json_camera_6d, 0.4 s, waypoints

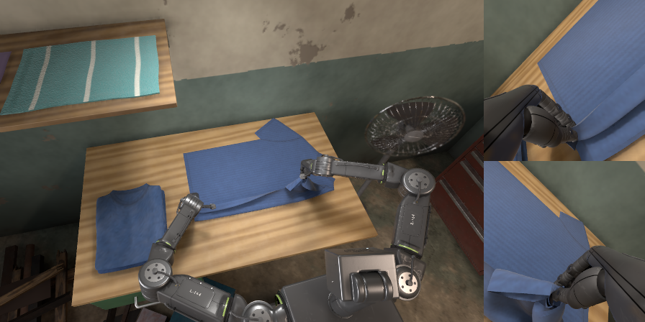R 268 63 1251, 0 64 77, -22 -75 62, 0, tips 13 33 105, 19 43 106, 3 42 105, -10 38 103, -24 40 92. L -194 202 1252, 0 64 77, 22 75 -63, 0, tips 13 -31 106, 19 -42 106, 5 -43 106, -10 -38 103, -24 -40 92. Base. Camera 1202, 2 -58 -82
{"right": {"position": [0.268, 0.063, 1.251], "rotation": [-0.975, 0.169, -0.146, -0.223, -0.750, 0.623], "gripper": 0.000, "thumb": [0.013, 0.033, 0.105], "index": [0.019, 0.043, 0.106], "middle": [0.003, 0.042, 0.105], "ring": [-0.010, 0.038, 0.103], "little": [-0.024, 0.040, 0.092]}, "left": {"position": [-0.194, 0.202, 1.252], "rotation": [0.974, -0.169, 0.148, 0.225, 0.747, -0.626], "gripper": 0.000, "thumb": [0.013, -0.031, 0.106], "index": [0.019, -0.042, 0.106], "middle": [0.005, -0.043, 0.106], "ring": [-0.010, -0.038, 0.103], "little": [-0.024, -0.040, 0.092]}, "base": [0.000, 0.000, 0.000]}

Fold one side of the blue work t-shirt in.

{"right": {"position": [0.268, 0.062, 1.252], "rotation": [-0.975, 0.169, -0.146, -0.223, -0.752, 0.620], "gripper": 0.000, "thumb": [0.017, 0.066, 0.087], "index": [0.015, 0.023, 0.095], "middle": [0.004, 0.034, 0.100], "ring": [-0.010, 0.038, 0.103], "little": [-0.023, 0.040, 0.092]}, "left": {"position": [-0.194, 0.202, 1.253], "rotation": [0.974, -0.168, 0.151, 0.226, 0.748, -0.624], "gripper": 0.000, "thumb": [0.017, -0.067, 0.086], "index": [0.015, -0.023, 0.096], "middle": [0.004, -0.033, 0.100], "ring": [-0.010, -0.039, 0.103], "little": [-0.023, -0.040, 0.092]}, "base": [0.000, 0.000, 0.000]}
